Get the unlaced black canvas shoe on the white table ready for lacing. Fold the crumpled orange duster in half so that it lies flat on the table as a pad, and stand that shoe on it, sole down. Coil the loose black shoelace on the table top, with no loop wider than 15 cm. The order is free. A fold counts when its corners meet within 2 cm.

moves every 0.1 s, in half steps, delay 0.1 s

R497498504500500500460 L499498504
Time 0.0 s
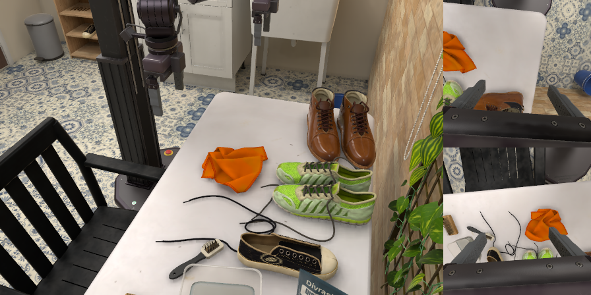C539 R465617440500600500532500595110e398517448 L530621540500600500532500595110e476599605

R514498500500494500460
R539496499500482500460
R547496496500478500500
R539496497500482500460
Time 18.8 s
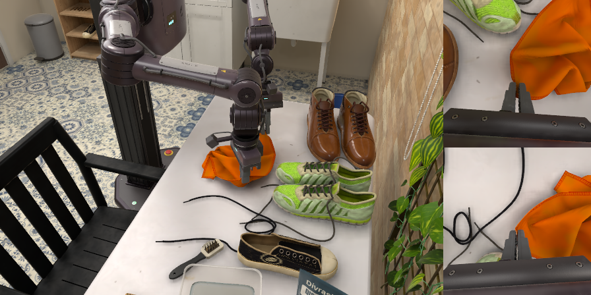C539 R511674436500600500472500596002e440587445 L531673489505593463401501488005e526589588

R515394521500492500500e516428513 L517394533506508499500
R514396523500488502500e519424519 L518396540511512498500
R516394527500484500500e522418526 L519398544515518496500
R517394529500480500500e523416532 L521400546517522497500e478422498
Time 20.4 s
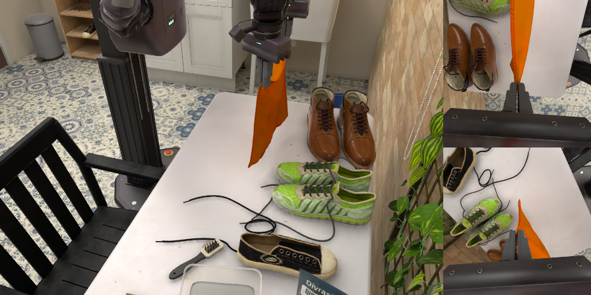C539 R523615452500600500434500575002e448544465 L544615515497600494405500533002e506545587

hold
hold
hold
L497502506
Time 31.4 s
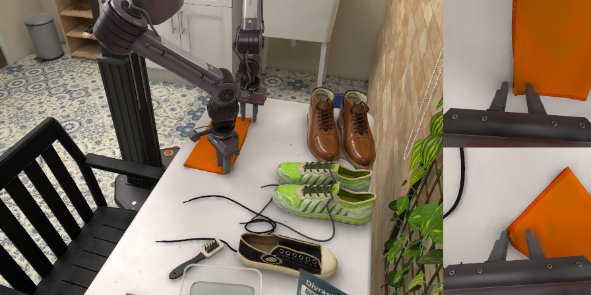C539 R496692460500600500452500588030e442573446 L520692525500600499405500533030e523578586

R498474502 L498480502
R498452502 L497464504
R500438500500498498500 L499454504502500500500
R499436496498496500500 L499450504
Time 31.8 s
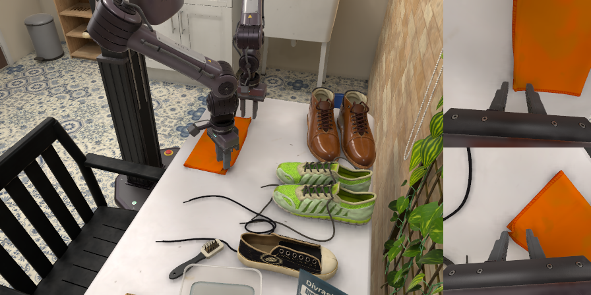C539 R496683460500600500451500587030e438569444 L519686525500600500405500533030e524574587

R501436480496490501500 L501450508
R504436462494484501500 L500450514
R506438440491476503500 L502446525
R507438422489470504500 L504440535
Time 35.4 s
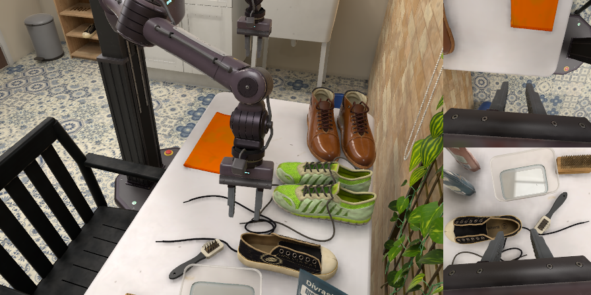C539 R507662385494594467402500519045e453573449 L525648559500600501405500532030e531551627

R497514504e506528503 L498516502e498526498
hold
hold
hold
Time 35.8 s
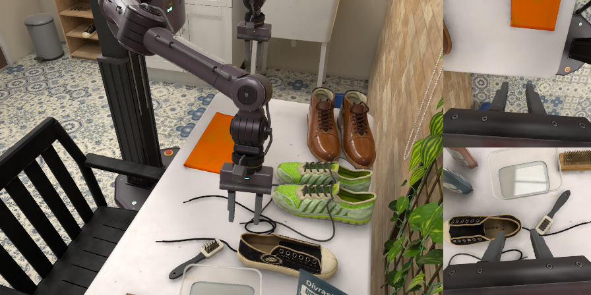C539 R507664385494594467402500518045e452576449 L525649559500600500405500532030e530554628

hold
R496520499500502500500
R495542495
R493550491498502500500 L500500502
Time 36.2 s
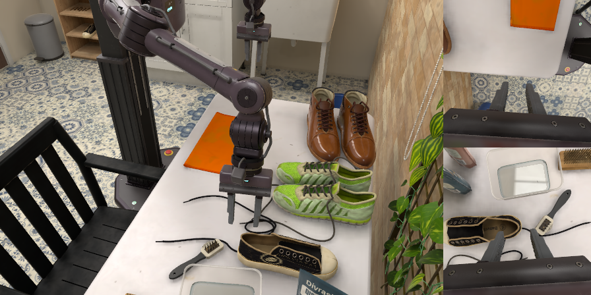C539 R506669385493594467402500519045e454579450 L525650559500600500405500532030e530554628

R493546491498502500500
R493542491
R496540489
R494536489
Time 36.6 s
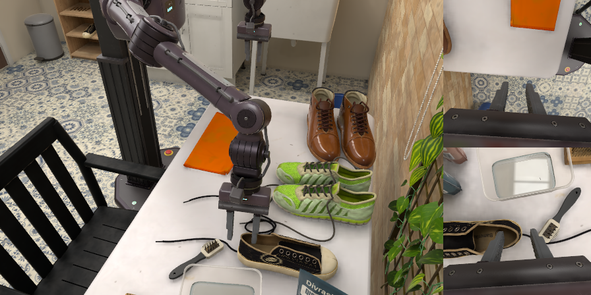C539 R506679381493594466402500520045e459586452 L525650559500600500405500533030e530554628

R495530493
R496516497
hold
hold
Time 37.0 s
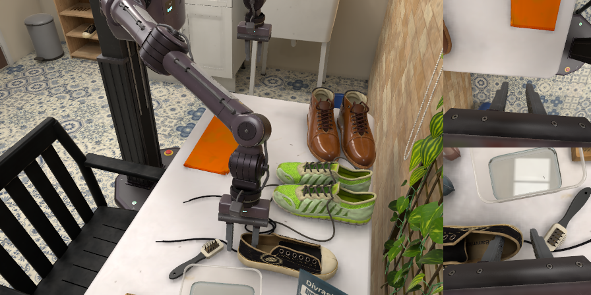C539 R505684380493594466402500520045e462591454 L525650559500600500405500532030e530554628

R497496506500500500460
R497496506500500500460
R495498505500500500460
hold
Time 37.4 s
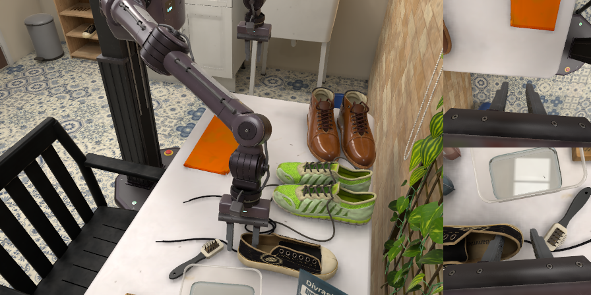C539 R506684380493594466402500520045e462591455 L525650559500600500405500532030e530554628

R495496505
R497496506500500500467
hold
hold
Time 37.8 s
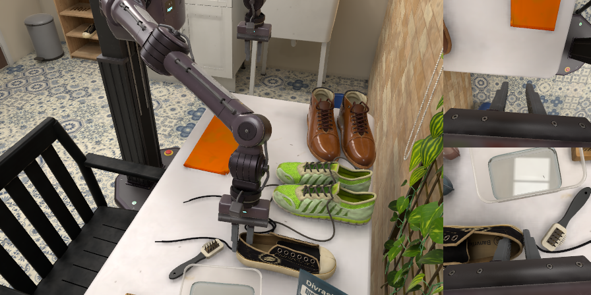C539 R505684380493594467402500520020e463591455 L525650559500600500405500532030e530554628

hold
hold
hold
hold
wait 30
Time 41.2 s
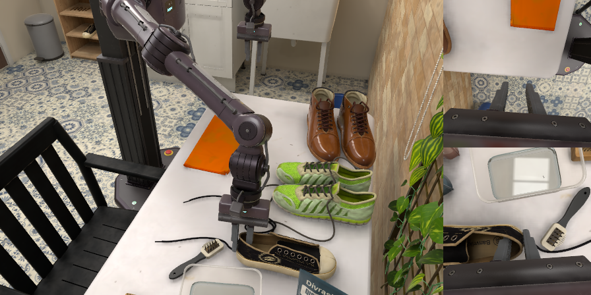C539 R505684380492594467402499520019e463591455 L525650559500600500405500532030e530554628

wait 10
R497470504
R497442504
R497424504
R494422511498498498500
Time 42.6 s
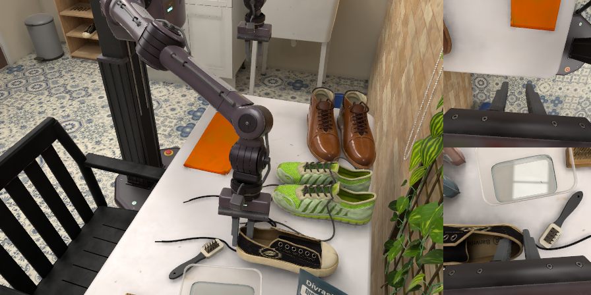C539 R505675380492594467402499520017e459584452 L525650559500600500405500533030e530554628

R494422525500494500500
R491426543500488500500
R489434565500478502500e433450478
R486442585499472504500e430462482
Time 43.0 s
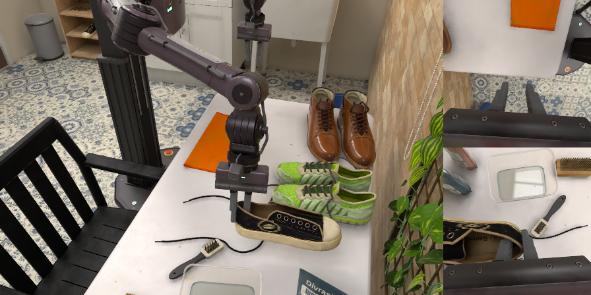C539 R504660388494594466401497510015e445572447 L525650559500600500405500532030e530554628

R483452597499468504500e431476486
R483464601501464504500e433488491
R478478604501460504500e442498492
R476488603501456504500
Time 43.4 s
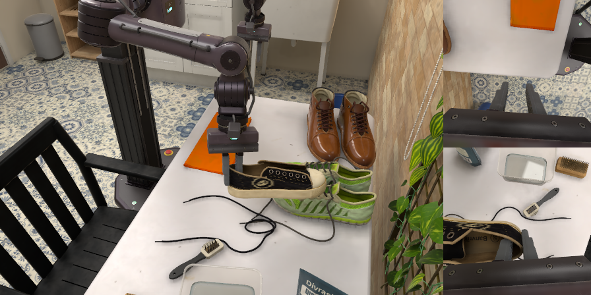C539 R500652407499594465401494487015e433569444 L525650559500600500405500532030e530554628

R476498603501454504500
R474504605501452504500
R474506605499450504500
R474508605498450502500
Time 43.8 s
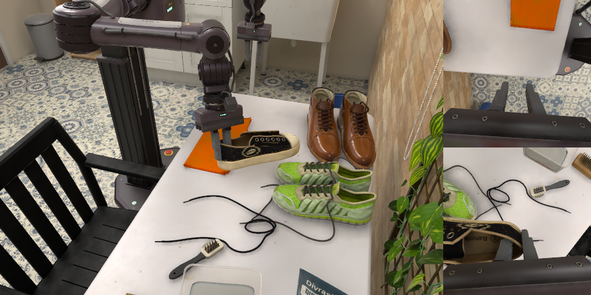C539 R495653432509594466415489449015e418573443 L525650559500600500405500532030e530554628

R474508605498452502500
R472510605497452504500
R475520599495452503500
R480532594496456501500
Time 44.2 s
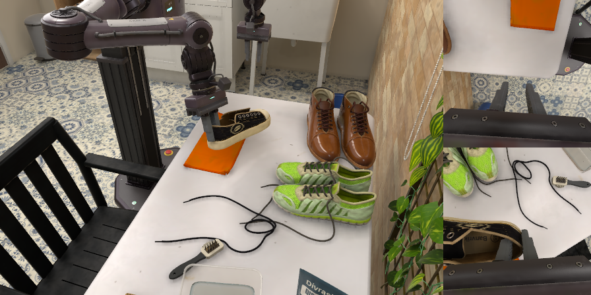C539 R489656454519593467440485422015e413576444 L525650559500600500405500532030e530554628

R488546581498462502500
R492556568498468502500
R496552550500476500500
R496538536502482498500
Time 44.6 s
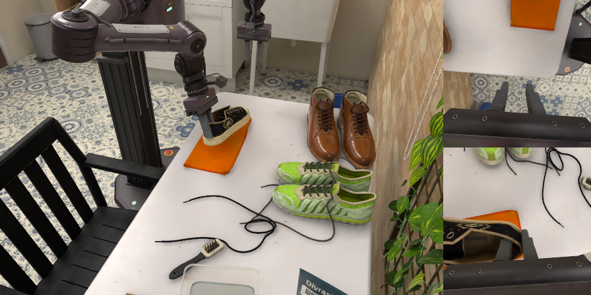C539 R487667468525592470461481410015e418577443 L525650559500600500405500532030e530554628

R497518520502490498500
hold
hold
hold
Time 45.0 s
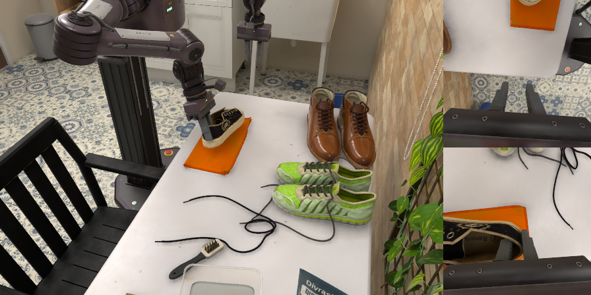C539 R487670470527592472465482408015e418578443 L525650559500600500405500533030e530554628

hold
hold
R502498502502500498500
hold
hold
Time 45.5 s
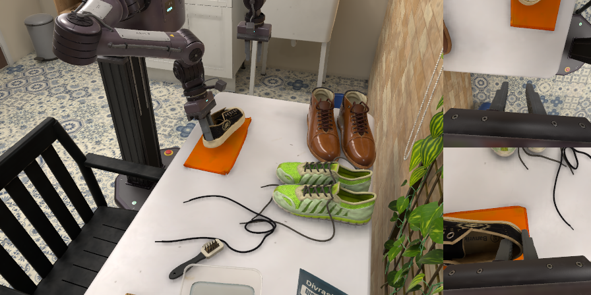C539 R488670470527592472465482408015e418578443 L525650559500600500405500532030e530554628

hold
R500516502504492501500e484514501
R498536500506484501500e471522501
R496542499504484499500e475520502 Le501498494
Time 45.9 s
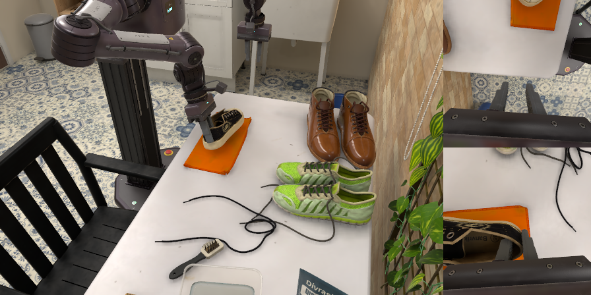C539 R487675470527593475471483406015e415580443 L525650559500600500405500533030e530555628

R498534500502490498500e484514501
R496534501e496510499
R499528504502498498500e502510500
R499512504e502502498
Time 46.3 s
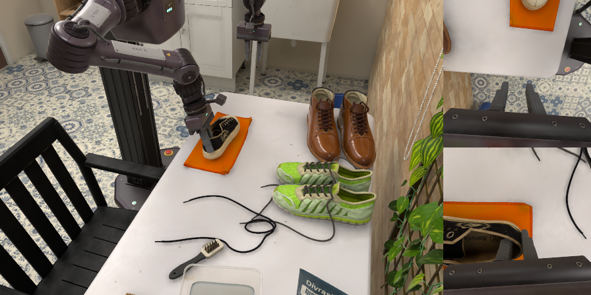C539 R487682470528593478475485404014e414582444 L525650559500600500405500532030e530554628

Re502502500
Le503496494
Re504502499
Re500512502
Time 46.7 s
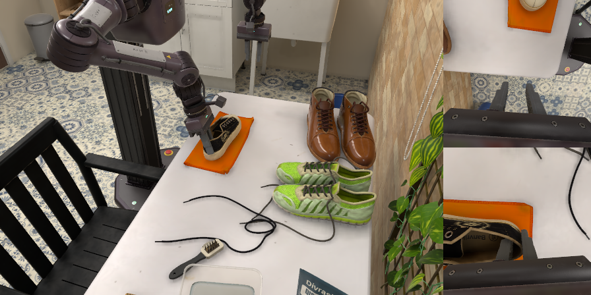C539 R487682470529593477475484404014e415580443 L525649559500600500405500532030e530553628

hold
hold
R499500504
R499504504500500500532
hold
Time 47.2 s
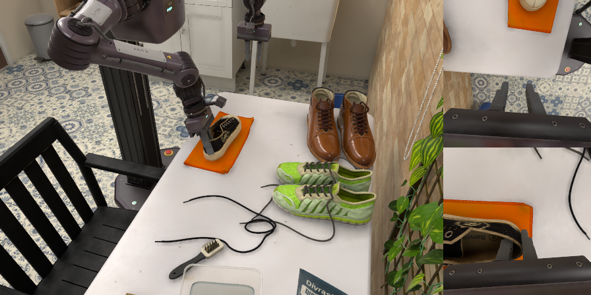C539 R487683470529593478475485404014e415581443 L525650559500600500405500533030e530554628

hold
hold
hold
hold
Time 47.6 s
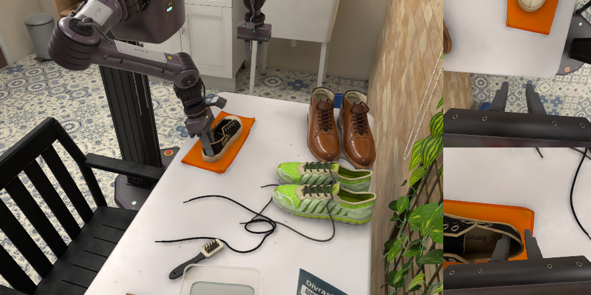C539 R487683470529593478475485404039e416581443 L525650559500600500405500532030e530554628

hold
hold
R498494502
R491472507502500502500e486502502
R484446513503500505500e473506505
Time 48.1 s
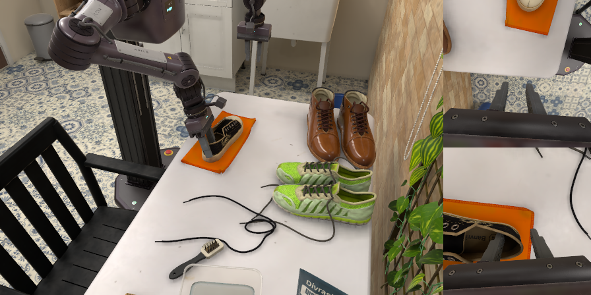C539 R487682470528593478475485404046e414581444 L525650559500600500405500532030e530554628

R479430517503500505500e473500504
R476430508503498507500e473498505
R474446475504496511500e460502509
R469466442506494515500
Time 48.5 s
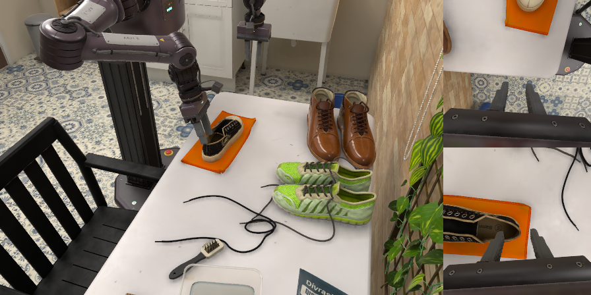C539 R483670472526595481476487404046e408581445 L525650559500600500405500533030e530554628

R469486418507490517500
R470500404507488517480 L498500502
R472508400506490515500
R472512400506492513500
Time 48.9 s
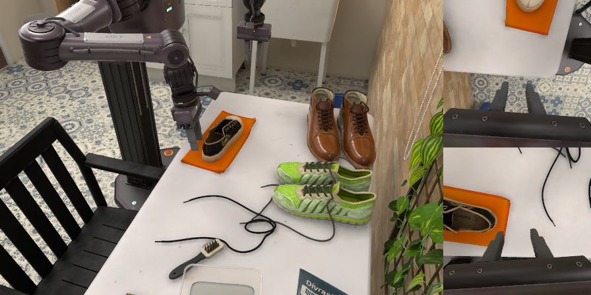C539 R476666452514598488486490402046e396583448 L525650559500600500405500533030e530554628

R472518404505492509500
R472522404505494507500
R470524404505494507500
R470524404503494507500
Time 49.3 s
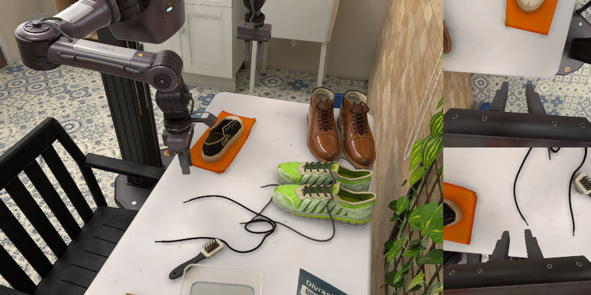C539 R470671430507600494491494401026e396583448 L525650559500600500405500532030e530554628

R472524404503494507500
R471524406503494505500
R471524408503496505500
R472522412503496505500
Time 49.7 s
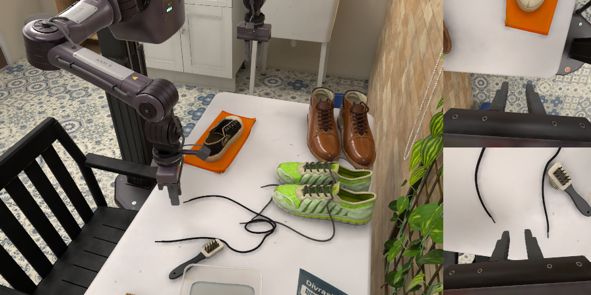C539 R464677409503600497496497400026e403582446 L525650559500600500405500532030e530554628

R480516430503496505500
R484510453
R492504476500498502500
hold
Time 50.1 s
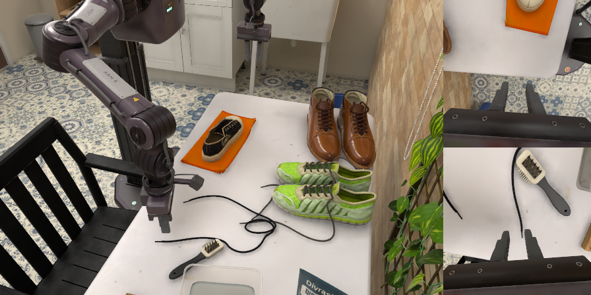C539 R460681396500600500498500400026e411582444 L525650559500600500405500532030e530554628

hold
hold
hold
hold
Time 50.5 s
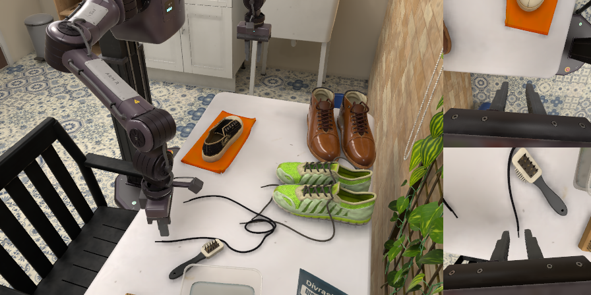C539 R460681395500600500499500400026e412582444 L525650559500600500405500532030e530554628

R497514504e513496496
R495532503
R496538501
R495540503
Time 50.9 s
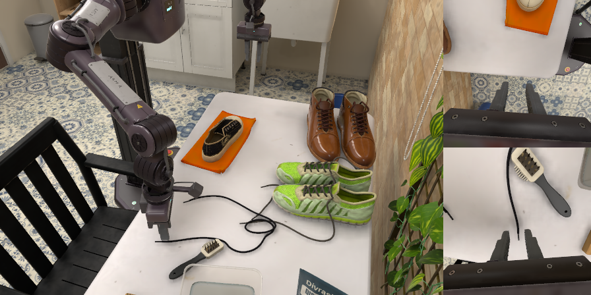C539 R459686395500600500499500400026e413582444 L525650559500600500405500532030e530554628

R498534502
R498528502
R498516502
hold
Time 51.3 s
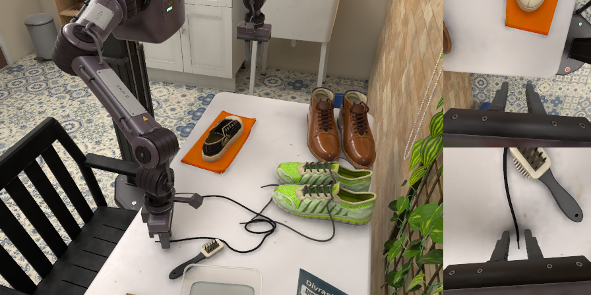C539 R459693394499600500499500400026e417584443 L525650559500600500405500533030e530554628

R500498502500500500474
hold
hold
hold
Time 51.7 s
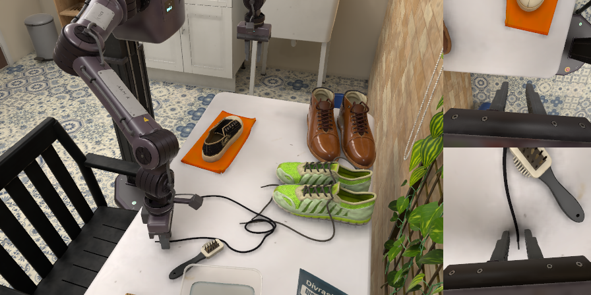C539 R459693394499600500499500400022e417584443 L525650559500600500405500532030e530554628

hold
hold
hold
hold
R497494506500526498500
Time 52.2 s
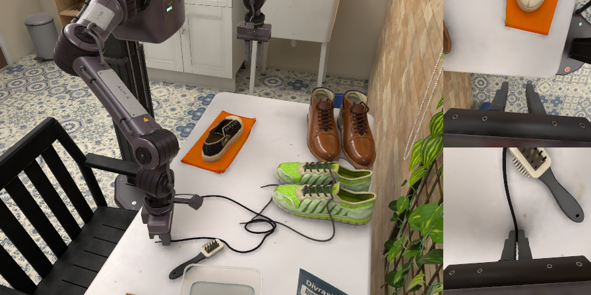C539 R459693394499600500499500400003e417584443 L525650559500600500405500532030e530554628

R497492506500556498500
R497490508498576500500
R498488512500590500500
R501486516500598500500
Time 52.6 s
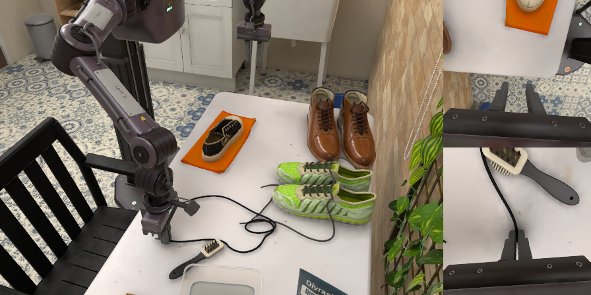C539 R458692395500600500456500410003e414584444 L525650559500600500405500533030e530554628

R506488521500600500500
R510490526500598500500
R513494529500598500500
R519496530500600500500
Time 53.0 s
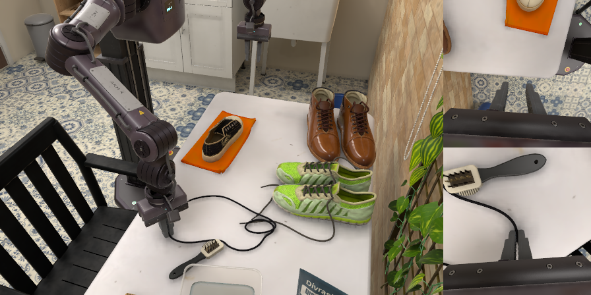C539 R460690400500600500407500464003e412584444 L525650559500600500405500532030e530554628

R521496530500600500500
R525496531500598500500
R529498529500598500500e521500495
R536498526500600500500e527500496
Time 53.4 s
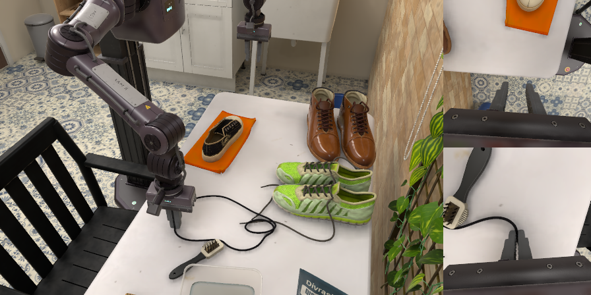C539 R465690405500600500404500529003e412584444 L525650559500600500405500532030e530554628

R542498525500600500500e533504496
R543498524502600500500e537510496
R545496520500600500500e539506499
R550498517500596500500
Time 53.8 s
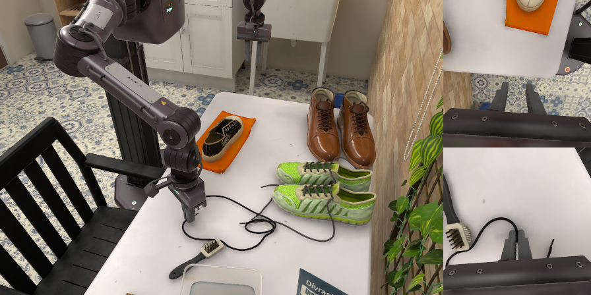C539 R474690410500600500450500587003e418585443 L525650559500600500405500533030e530554628

R558498516500588500500
R563498521500566500500
R569498524500542500500
R572498520500526500500
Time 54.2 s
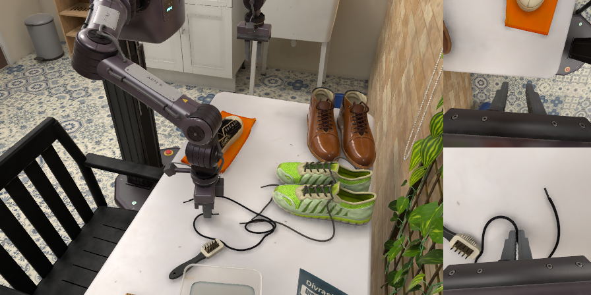C539 R489690414500600501514499599003e431588444 L525650559500600500405500532030e530554628

R573498512498518500500
R571498500498522500500
R569498485500526500500
R560502480500526500500
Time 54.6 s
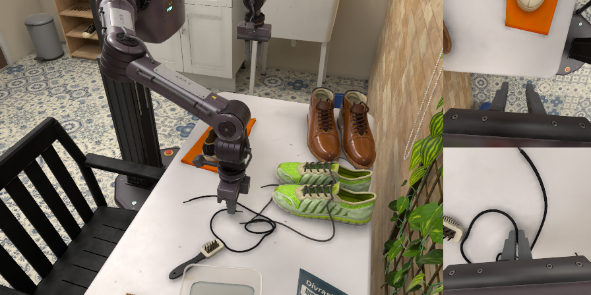C539 R503690416499600500529500596003e442590446 L525650559500600500405500532030e530554628

R547502484500522500500
R524500492498512500500
hold
R496496501
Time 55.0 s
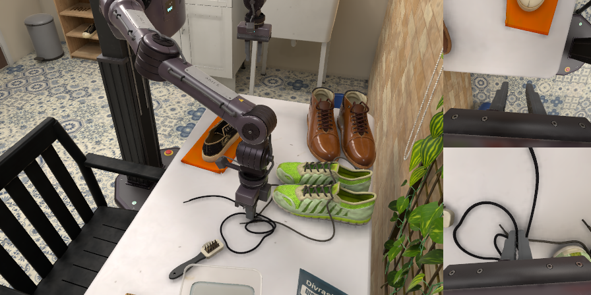C539 R514691412499600500544500590003e458594453 L525650559500600500405500532030e530554628

R496496501500500498500
hold
hold
hold
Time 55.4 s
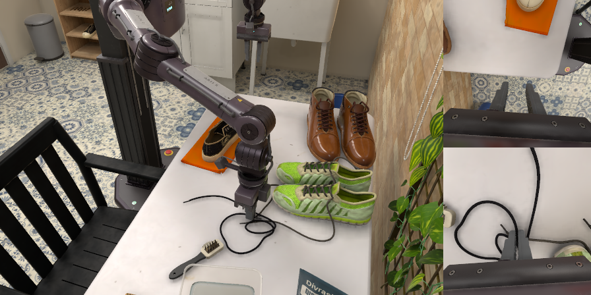C539 R513691411500600501544499590003e458594453 L525650559500600500405500533030e530554628

hold
R495496505
R495496505
hold
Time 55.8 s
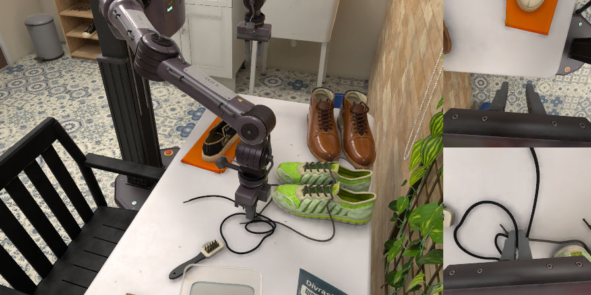C539 R513691412500600501544499590003e457594452 L525650559500600500405500532030e530554628

hold
R497502506500486500500
R497506506498472500500
R497506504498470500500
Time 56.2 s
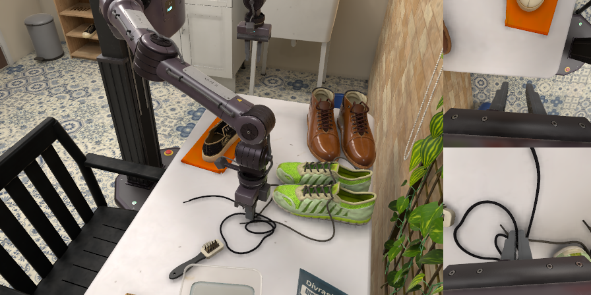C539 R513692412500600501537500593003e457594452 L525650559500600500405500532030e530554628

R497504504500474500500
R499502504500486500500
hold
hold
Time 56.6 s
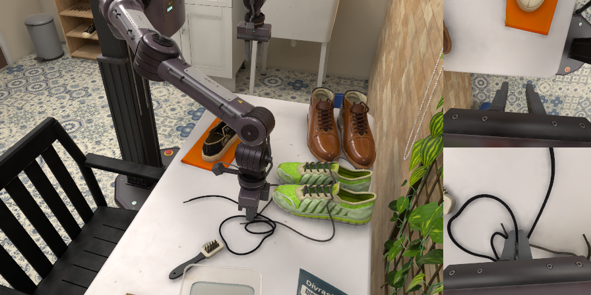C539 R513693412500600500523500597003e458594453 L525650559500600500405500533030e530554628

R497500504500500500510
R497500504500500500506
hold
hold
